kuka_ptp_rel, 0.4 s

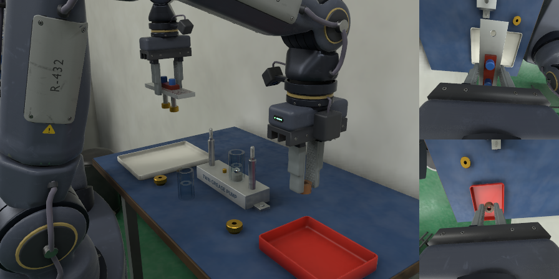R joints -17 15 -13 98 -17 70 -91, 435 -229 116, 0 1 -100, 98 22 0, 21. L joints -57 -2 -40 105 -21 83 -57, 345 220 183, 0 0 -100, -98 -22 0, 43. Torso joints 380. Base. Camera 130 -674 367, 31 89 -33, 94 -34 -3

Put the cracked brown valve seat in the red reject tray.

R: PTP_REL {A1 5.23, A2 2.76, A3 -1.67, A4 3.10, A5 0.04, A6 -7.82, A7 -4.70}
R: GRIP(17.4)
L: GRIP(25.1)
